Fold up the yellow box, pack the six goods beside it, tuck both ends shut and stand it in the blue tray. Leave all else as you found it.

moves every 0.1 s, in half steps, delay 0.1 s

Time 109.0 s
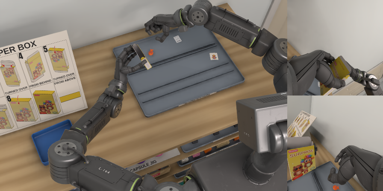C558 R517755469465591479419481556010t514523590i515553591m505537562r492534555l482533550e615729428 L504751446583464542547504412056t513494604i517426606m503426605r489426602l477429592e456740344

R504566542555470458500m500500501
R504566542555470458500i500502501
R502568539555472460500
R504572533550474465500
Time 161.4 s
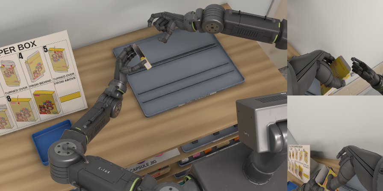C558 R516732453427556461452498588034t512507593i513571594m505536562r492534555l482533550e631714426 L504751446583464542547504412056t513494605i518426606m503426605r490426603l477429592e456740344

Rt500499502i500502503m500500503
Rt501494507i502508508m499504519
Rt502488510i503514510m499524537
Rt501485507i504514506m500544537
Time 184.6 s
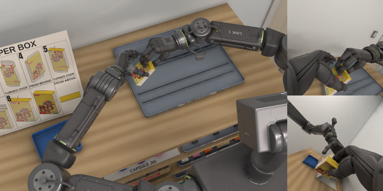C558 R511743430443576471426436478015t513524604i520551605m505552605r491535548l482534544e623723428 L505739427575558530537501407072t513503605i518418605m503418606r490418602l477418589e448735326

R522532555513508468500 L414564462
R530548583518514453500 L434568471
R535554593521516447500 L464542485
R536554595521516445500
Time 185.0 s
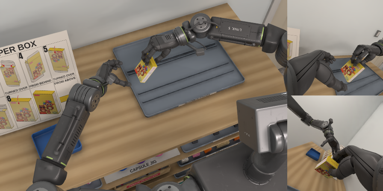C558 R515750440457588479415452478015t513524604i520551605m505552605r491535548l482534544e620715428 L490748421576558530537501407072t513503605i518418605m503418606r490418602l477418589e447736313

R538554595523516443500 L500502498
R538556595523516443500
R537556593523514445500
R527540569516512458500 L502498498
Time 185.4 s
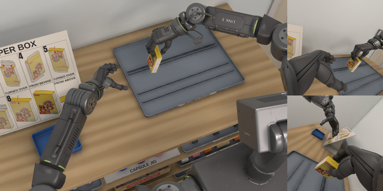C558 R522760457486599494403485482015t513524604i520551605m505552605r491535548l482534544e609709426 L489749421575558530537501407072t513503605i518418605m503418606r490418602l477418589e447736313

R515520536
hold
R504500499502500498500
Rt502508498
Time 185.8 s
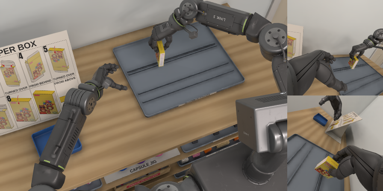C558 R524764464500600499401500486015t513524604i520551605m505552605r491535548l482534544e605709425 L489749421575558530537501407072t513503605i518418605m503418606r490418602l477418589e447736313

hold
hold
hold
hold
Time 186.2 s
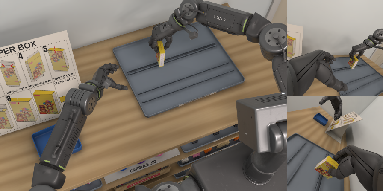C558 R524764464500600500401500485015t513524604i520551605m505552605r491535548l482534544e605709425 L489749421575558530537501407072t513503605i518418605m503418606r490418602l477418589e447736313

R502498498
hold
hold
B499501500
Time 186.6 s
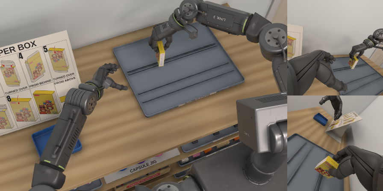C558 R524764464500600500401500485015t513524604i520551605m505552605r491535548l482534544e605709425 L489749421575558530537501407072t513503605i518418605m503418606r490418602l477418589e447736313

hold
hold
hold
B499501500
